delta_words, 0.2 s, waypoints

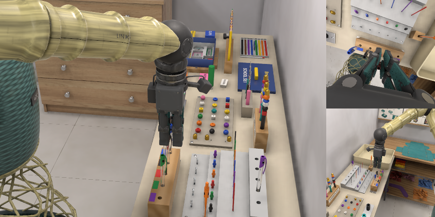R 16 580 830, 1 100 1, -15 1 -99, 9. Camera 744, 0 52 85, 100 0 0

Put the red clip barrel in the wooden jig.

R down 5 tipaway 0 close 9
